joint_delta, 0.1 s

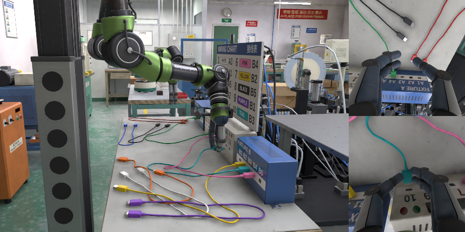R joints -23 -2 83 -33 -95 -67, 409 -139 62, 0 7 -100, -1 100 7, 14, tips 0 -15 144, 12 16 147, -12 16 146. L joints 25 -19 110 -37 -74 -110, 316 398 133, 1 0 -100, 1 100 0, 24, tips 0 21 145, 12 -20 146, -12 -20 147. Torso joints 816. Base. Camera 145 -1083 383, 12 97 -22, 99 -12 0

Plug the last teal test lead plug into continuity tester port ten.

R509519476503506502486t500526487i500476489m500476489 L500500500500500500501t500500500i500500500m500500500 B500500500
